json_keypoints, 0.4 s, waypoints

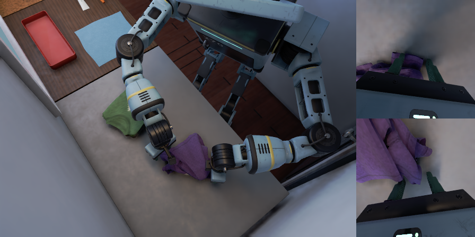R 586 6 802, -1 1 -100, 97 -25 -1, 56. L 543 221 796, 0 0 -100, 88 48 0, 56. Base. Camera 847 218 1827, -37 -21 -90, -54 84 2
{"right": {"points": [586.7, 4.9, 922.0, 549.1, 15.2, 802.3, 622.9, -3.7, 801.7]}, "left": {"points": [543.4, 220.6, 916.4, 576.4, 239.0, 796.4, 509.7, 202.7, 796.5]}, "base": [0.0, 0.0, 0.000]}

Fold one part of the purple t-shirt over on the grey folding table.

{"right": {"points": [586.8, 4.8, 918.5, 549.1, 15.1, 798.8, 622.9, -3.9, 798.2]}, "left": {"points": [543.4, 220.7, 912.6, 576.4, 239.0, 792.5, 509.7, 202.7, 792.6]}, "base": [0.0, 0.2, 0.000]}
